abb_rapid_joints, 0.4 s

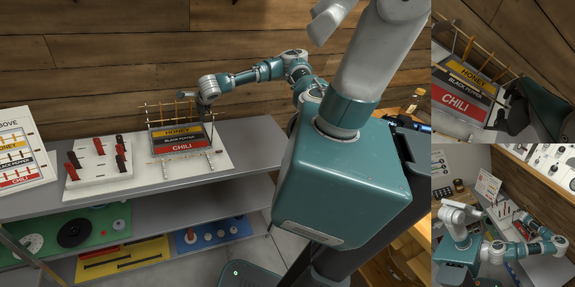R joints 78 77 -92 117 44 -87 100, 471 -386 176, -4 -3 -100, 58 -82 0, 13, tips 18 27 106, 18 66 108, 6 44 71, -10 40 62, -22 40 57. Torso joints 759. Base. Camera 146 370 760, 23 -71 -67, -93 -37 7
MoveAbsJ [78.0,76.6,-92.3,116.8,44.5,-86.9,99.7], vmax, fine, tool0;
g_MoveTo 13.1;
Set_thumb [17.8,26.8,106.2];
Set_index [17.6,65.8,107.6];
Set_middle [6.4,44.0,71.2];
Set_ring [-9.7,39.5,62.3];
Set_little [-21.6,39.6,57.2];
Set_torso [759.1];
Set_base [0.0,0.0,0.0];

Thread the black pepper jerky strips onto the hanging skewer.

MoveAbsJ [78.7,76.9,-91.6,117.3,45.3,-87.8,99.0], vmax, fine, tool0;
g_MoveTo 11.9;
Set_thumb [17.5,27.8,106.0];
Set_index [17.9,65.7,108.0];
Set_middle [6.4,43.7,73.5];
Set_ring [-9.6,39.3,65.4];
Set_little [-20.9,39.3,59.3];
Set_base [0.1,0.0,0.0];
